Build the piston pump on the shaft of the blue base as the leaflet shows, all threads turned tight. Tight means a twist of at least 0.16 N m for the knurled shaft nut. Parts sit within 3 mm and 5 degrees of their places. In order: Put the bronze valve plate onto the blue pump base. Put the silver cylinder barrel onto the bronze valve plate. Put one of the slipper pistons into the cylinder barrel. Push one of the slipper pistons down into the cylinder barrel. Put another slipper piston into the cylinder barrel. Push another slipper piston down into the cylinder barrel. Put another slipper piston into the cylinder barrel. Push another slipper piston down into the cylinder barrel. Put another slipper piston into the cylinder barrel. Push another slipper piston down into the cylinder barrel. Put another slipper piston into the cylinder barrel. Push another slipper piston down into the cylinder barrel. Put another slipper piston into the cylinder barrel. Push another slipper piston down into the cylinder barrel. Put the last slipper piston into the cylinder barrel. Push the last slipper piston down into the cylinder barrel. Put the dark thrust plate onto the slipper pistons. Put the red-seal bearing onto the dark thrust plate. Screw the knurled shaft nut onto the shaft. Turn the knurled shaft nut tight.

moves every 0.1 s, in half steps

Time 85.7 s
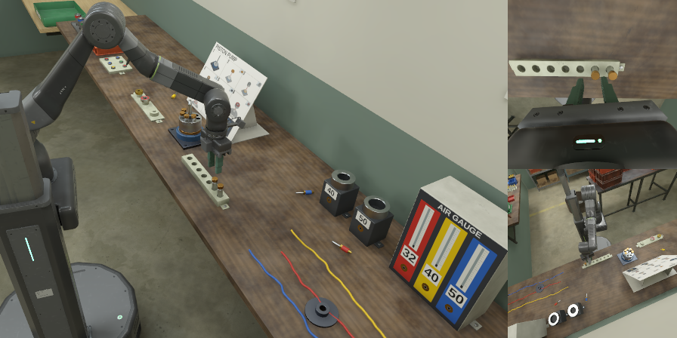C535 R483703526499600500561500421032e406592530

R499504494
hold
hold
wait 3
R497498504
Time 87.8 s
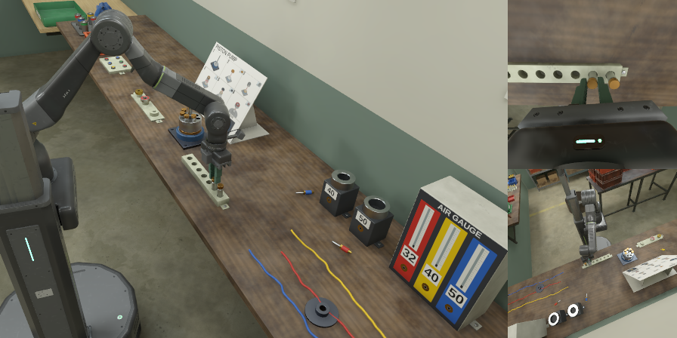C535 R483712526500600500561500421020e410596530

hold
hold
R498472501
R495444504
R494428525
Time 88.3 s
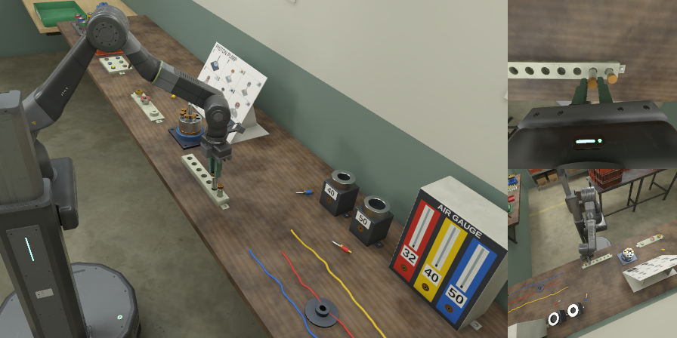C535 R483707526500600500561500421019e408593530

R491432551500502500500
R488440577
R485448594500502500500
R485458603500504500500
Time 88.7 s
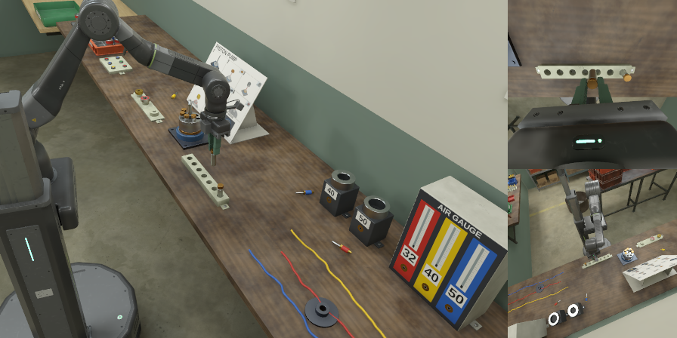C535 R480693544500600500560500420019e401588536

R484462605
R484466605502502499500
R482470606502504499500
R482470606
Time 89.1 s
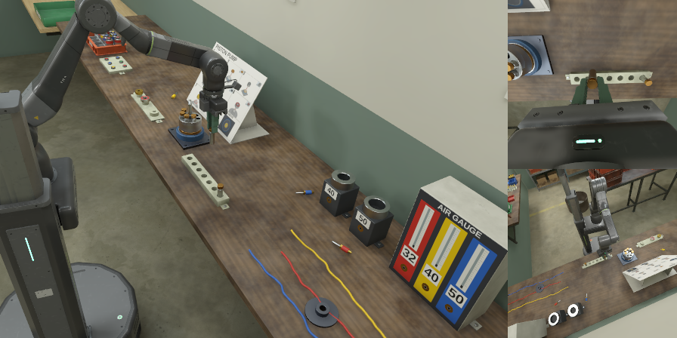C535 R477686566500600500557500418019e396587545

R482470606500502500500
R480472607500502500500
R476476607500504500500
R470478605
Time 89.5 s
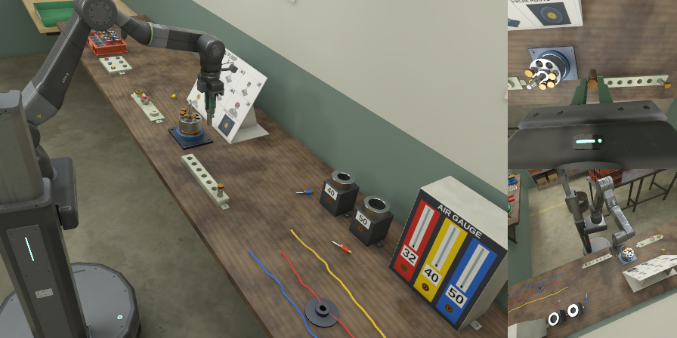C535 R472681589500600499555499417019e393588555

R467482602502502499500
R458490598
R453496591
R453502569500502500500
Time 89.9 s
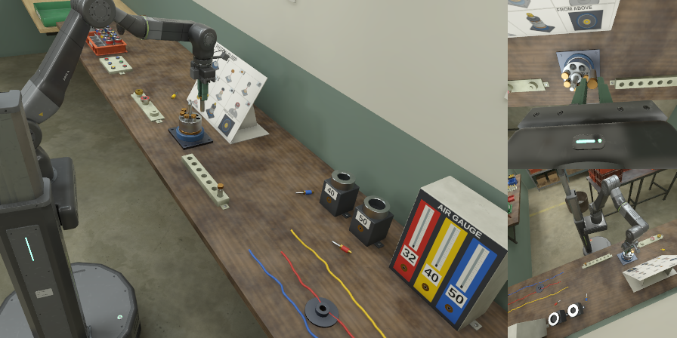C535 R464679608500600500555500416019e388590564

R462506545
R478504519
R491500504
hold
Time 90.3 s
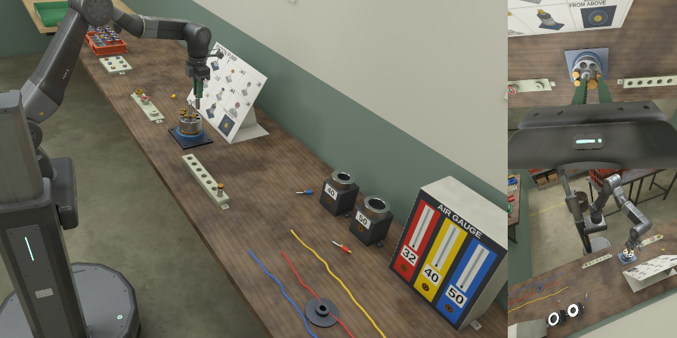C535 R459680614500600500554500416019e385590567

R499498498
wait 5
R498498496
hold
hold
R499498498
hold
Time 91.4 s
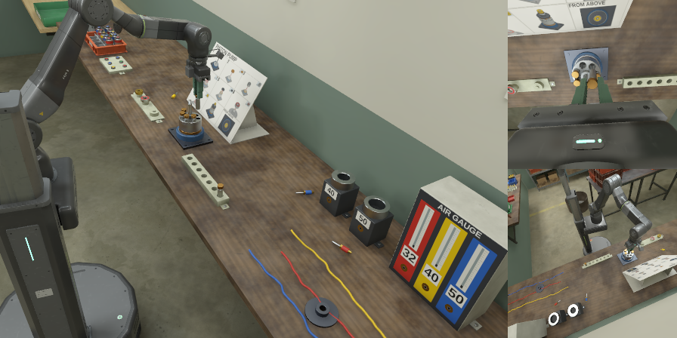C535 R459680614500600500554500416019e386590567

R499502498
R497518499
R497536499
R498542501
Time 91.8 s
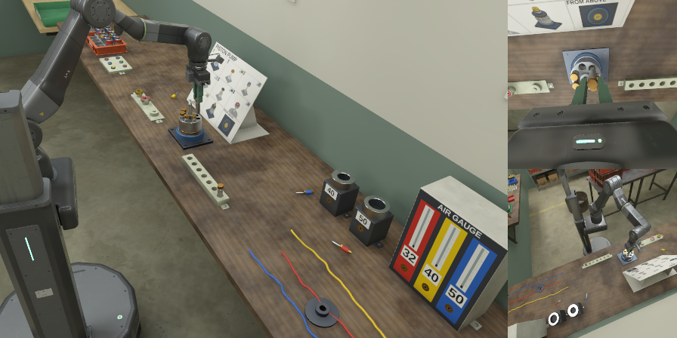C535 R459686614500600500554500416019e387591568

R500538500
R499532498
R497526499
R497522499
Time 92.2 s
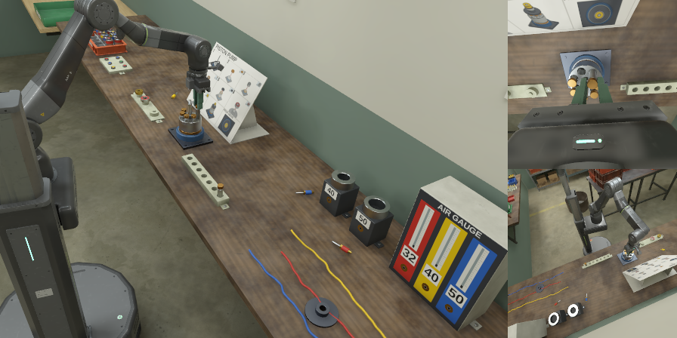C535 R460692614500600500554500416019e388593569

R499522498500500500513
R499518498
hold
hold
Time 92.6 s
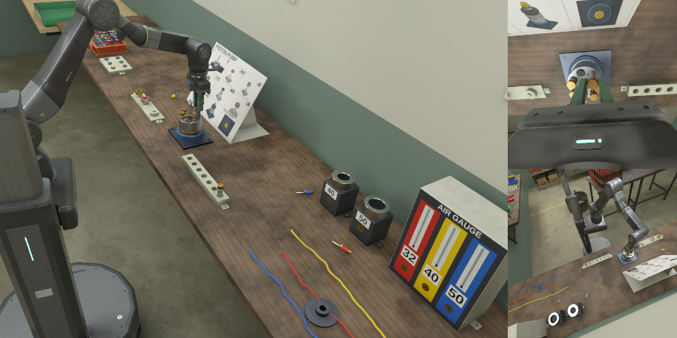C535 R460694614500600500554500416032e389594570

R497510499
hold
R496492497
R497468499
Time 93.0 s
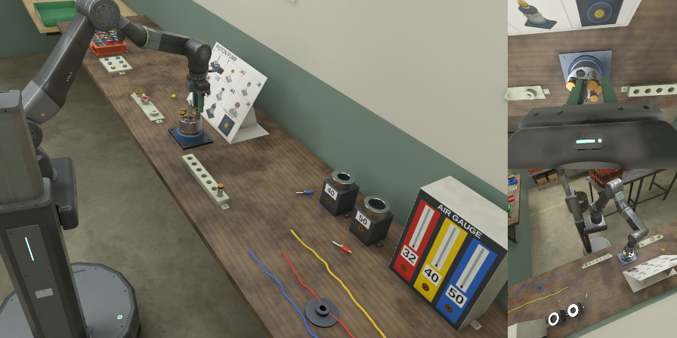C535 R460695614500600500554500416032e389594570

R498444496
R502446490
R508466480
R513494476
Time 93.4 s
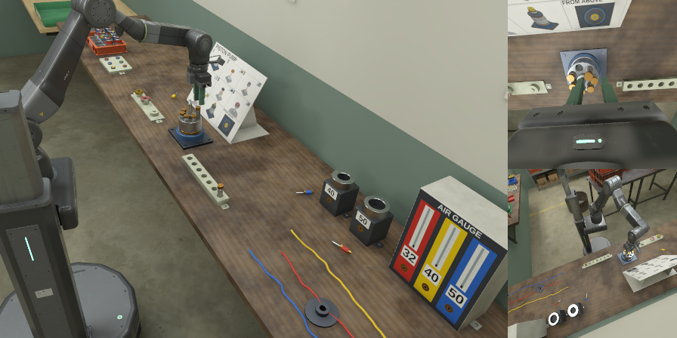C535 R461685611500600500554500416032e387591567

R511512477
R505526487
R498534496
R496538502
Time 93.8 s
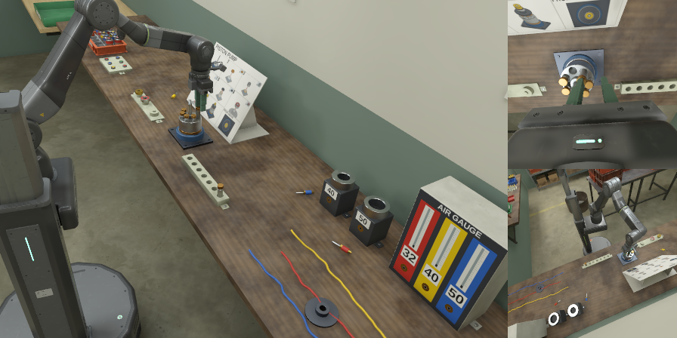C535 R462691609500600500554500416032e389592567

R498538501
R497540499
R499542498
R500540500
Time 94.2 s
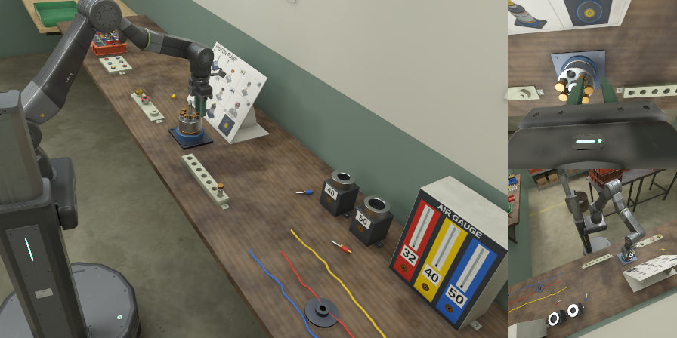C535 R462697609500600500554501416032e391594568

R498536501
R498528501
hold
hold
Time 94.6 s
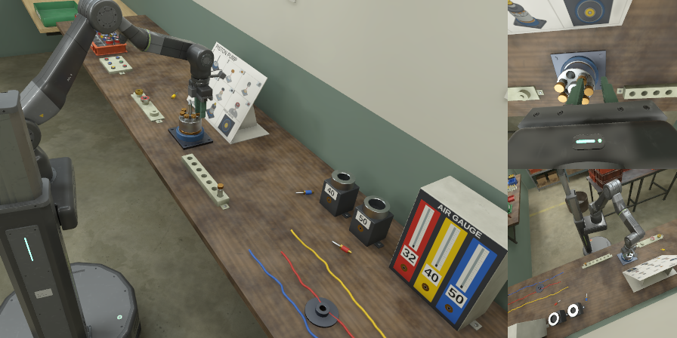C535 R462697609499600501555502416032e392595568

R500502500
R499478498
R502456486
R505444464
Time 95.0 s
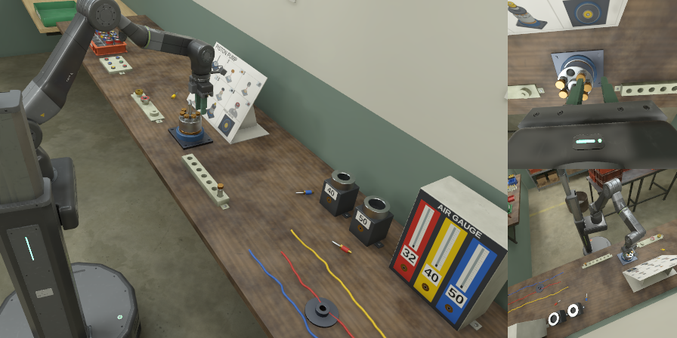C535 R463692607500600500554500416032e390593567

R514456436
R521472415
R526486401
R526494397
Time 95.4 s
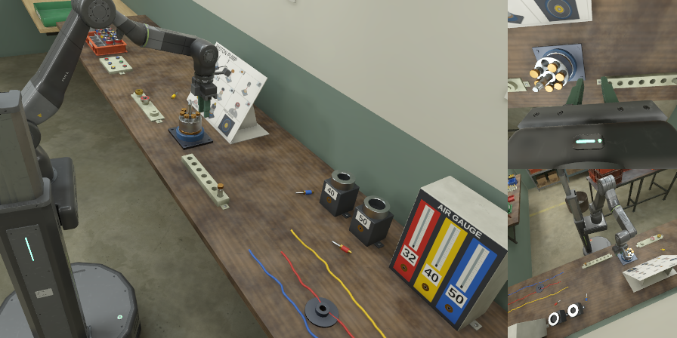C535 R468687589500600500554500416032e390588558

R526500397
R524504398
R525506399
R525506399
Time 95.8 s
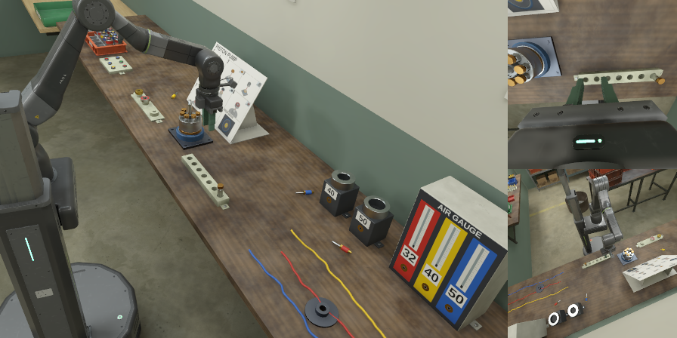C535 R474688567500600500554500416032e394586548

R525508399
R525510399
R525516399
R524520402
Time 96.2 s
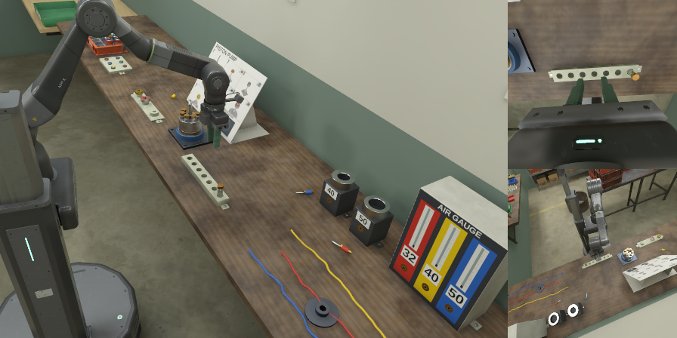C535 R480690548500600500554500416032e399587539

R525524404
R523530405
R523536409
R520540417
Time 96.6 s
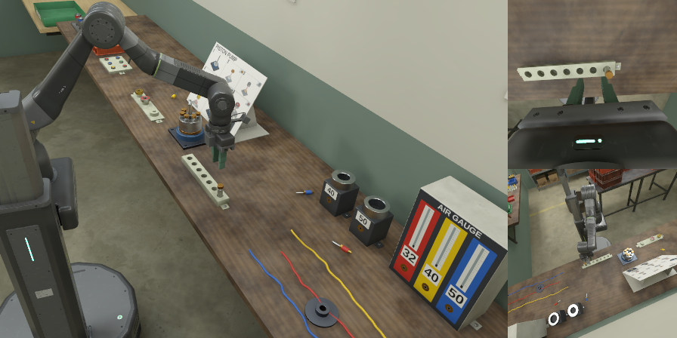C535 R486697527500600500554500416032e406591530

R515536435
R508528456
R503514479
hold
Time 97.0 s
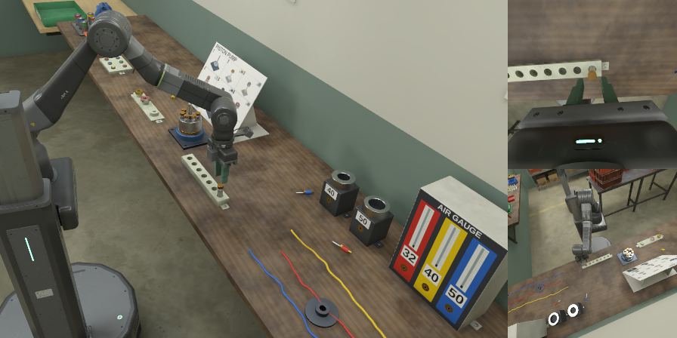C535 R489703517500600500554500416032e410595525

hold
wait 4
R497498504
hold
hold
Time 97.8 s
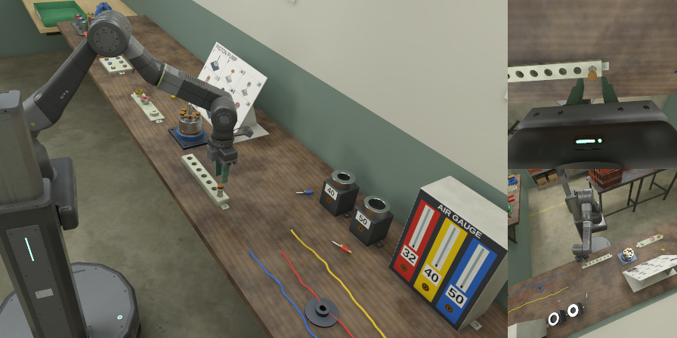C535 R489703517500600500554500416032e410595526

hold
R496518502
R496536502
R496542502
R498534501
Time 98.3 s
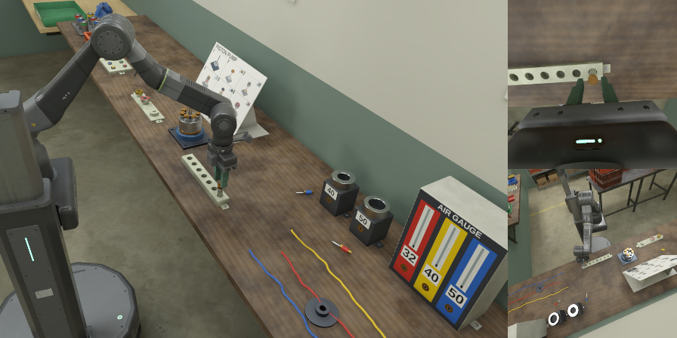C535 R488709517500600500554500416032e413597526

R498520501
hold
hold
R496498502500500500468
hold
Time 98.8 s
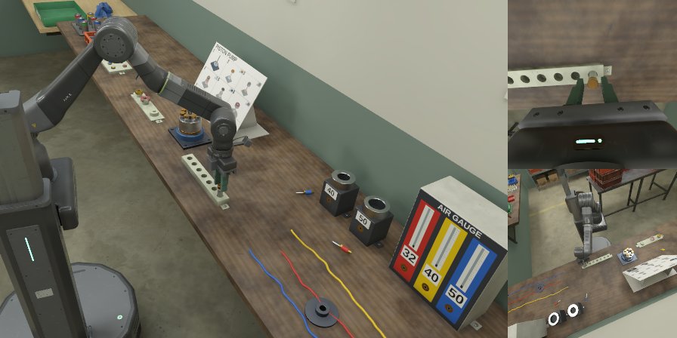C535 R488712517500600500554500416032e414599526

hold
R498498501
hold
hold
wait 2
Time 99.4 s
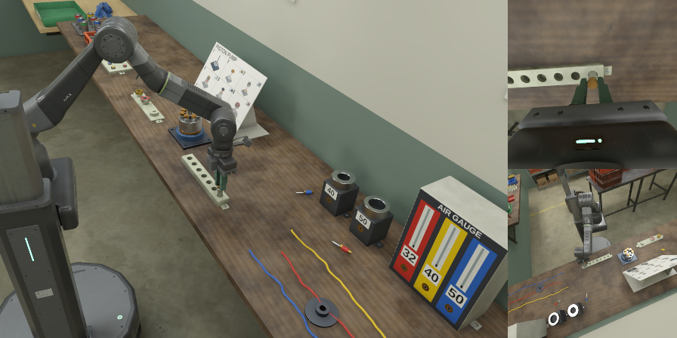C535 R488712517500600500554500416019e414599526

R498472501
R497448504
R494436520
R491438542
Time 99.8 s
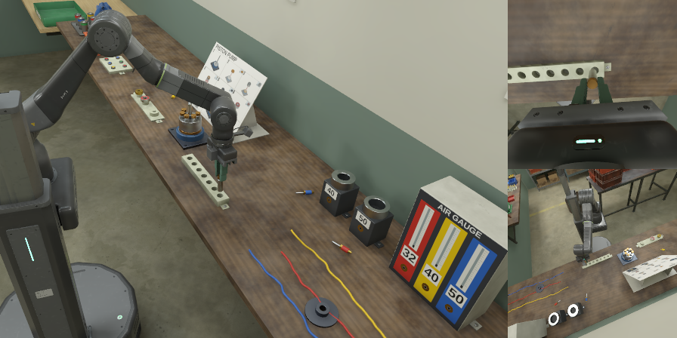C535 R488704519500600500554500416019e410595526

R490446567
R488456586
R487464597
R486470600
